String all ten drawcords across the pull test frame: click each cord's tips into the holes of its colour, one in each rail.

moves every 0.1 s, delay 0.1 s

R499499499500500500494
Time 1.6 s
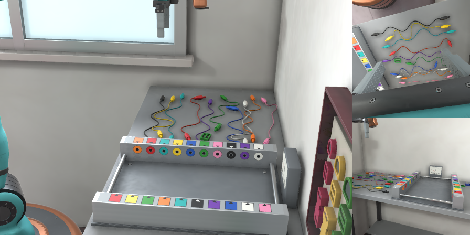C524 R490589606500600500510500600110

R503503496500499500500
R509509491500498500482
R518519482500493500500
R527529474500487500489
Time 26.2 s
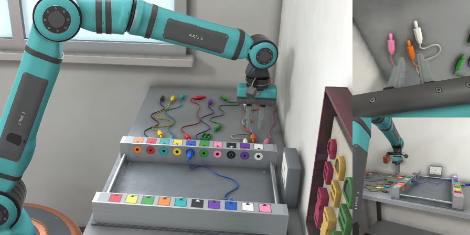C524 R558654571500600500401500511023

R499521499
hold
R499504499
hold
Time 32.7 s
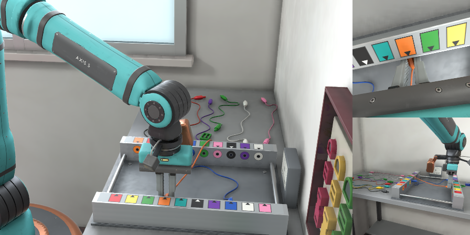C524 R496652475500600501401500510012

hold
hold
hold
hold
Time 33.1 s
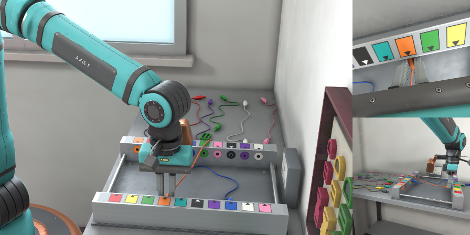C524 R496652475500600501401500510012

hold
R499499500500500500500
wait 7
R499499501500500500512
hold
R499498501
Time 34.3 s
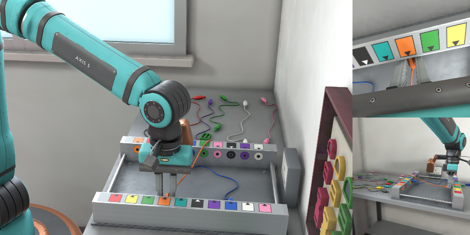C524 R496652475500600501401500510024

R500491502499500500500
R501482505498500500503
R505470515498501500500
R510462529499503500500
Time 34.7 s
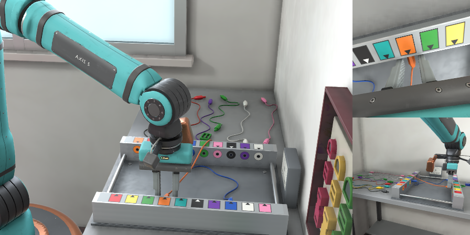C524 R496650476500600501401500510027

R518466543500506500500
R525478554500508500500
R530491561500510500500
R532498564501511500500
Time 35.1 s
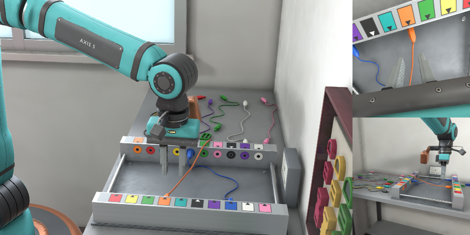C524 R501640487500600500401500515027

R532500565501511500500
R533501565501511500500
R533501564500511499500
R533501564500511499500
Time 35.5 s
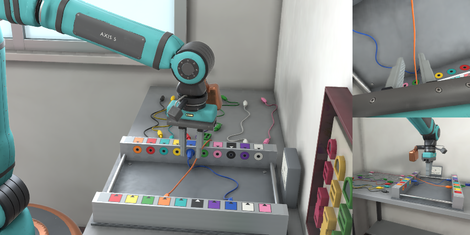C524 R511640507499600500404500527027

R533501564501511499500
R533501565501511500500
R533502565501512500500
R533504565501512500500
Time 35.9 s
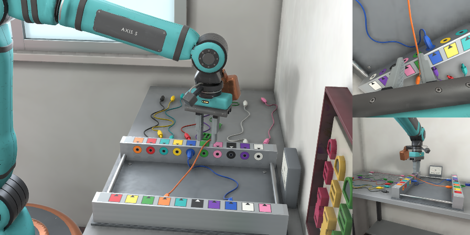C524 R522640528500600499408500539027

R533505564501511499500
R532508562501509499500
R527508553501506499500
R521508541
